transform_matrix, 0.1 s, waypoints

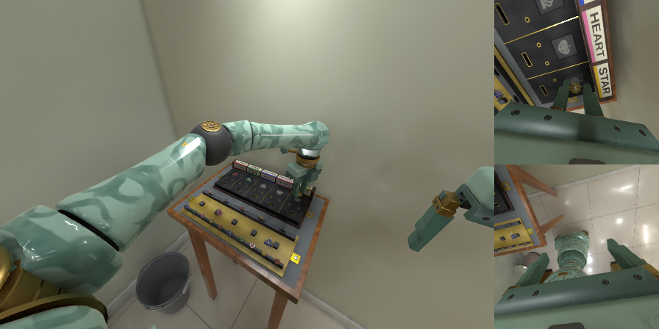R 418 -145 214, 0 0 -100, 0 -100 0, 110. L 636 124 35, 0 0 -100, 87 -50 0, 25. Base. Head 32 34. Camera 172 48 436, 70 45 -55, 54 -84 0
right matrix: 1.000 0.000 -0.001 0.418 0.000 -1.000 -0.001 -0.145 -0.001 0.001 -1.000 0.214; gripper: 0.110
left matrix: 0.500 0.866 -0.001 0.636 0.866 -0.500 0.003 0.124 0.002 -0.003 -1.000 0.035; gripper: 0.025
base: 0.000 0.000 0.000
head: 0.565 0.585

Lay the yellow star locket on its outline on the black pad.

right matrix: 1.000 0.000 0.000 0.418 0.000 -1.000 -0.001 -0.145 0.000 0.001 -1.000 0.214
left matrix: 0.498 0.867 -0.002 0.636 0.867 -0.498 0.003 0.125 0.002 -0.004 -1.000 0.025; gripper: 0.015
head: 0.549 0.587
